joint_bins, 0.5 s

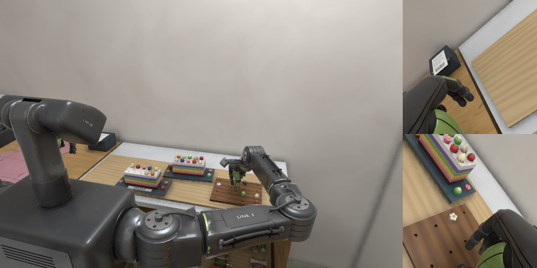R joints 87 66 -86 91 92 -54 -5, 545 -325 921, -1 1 -100, 87 49 -1, 13, tips 15 27 125, 15 66 126, 7 43 74, -10 40 66, -21 39 59. L joints 67 84 -48 115 78 -76 29, 444 392 1012, 0 0 -100, -100 1 0, 69, tips 15 -5 124, 23 -89 125, 6 -88 125, -10 -40 66, -22 -39 60. Torso joints 363. Base. Camera -303 -392 1536, 88 22 -42, 24 -97 1

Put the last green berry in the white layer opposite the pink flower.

121 132 133 109 142 128 99 33 128 128 128 128 128 128 128 128 128 128 128 128 128 128 128 128 128 128 128 128 128 128 183 128 128 128 128 128 128 128 128 128 128 128 128 128 128 128 128 128 128 128
